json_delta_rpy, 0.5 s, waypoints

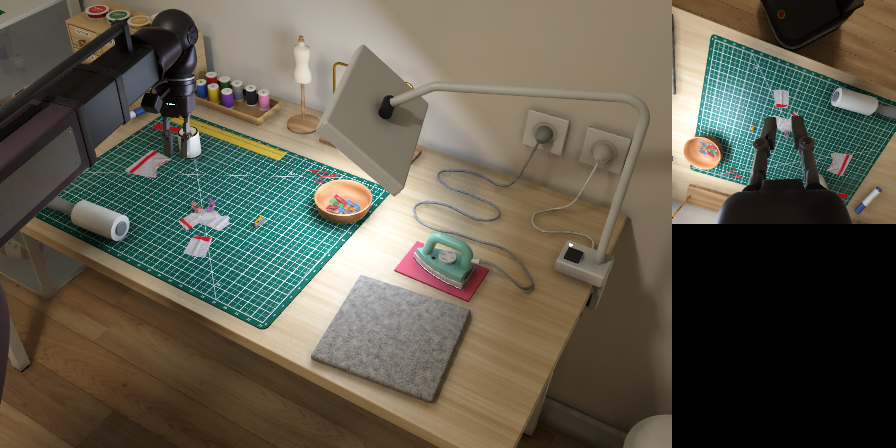R 379 467 228, -13 -29 -95, -92 39 0, 17. Camera 407 -594 943, 18 74 -65, 97 -23 0

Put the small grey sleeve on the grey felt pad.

{"arm": {"position": {"x": -0.5, "y": 0.3, "z": -125.4}, "grip": 0.23}}
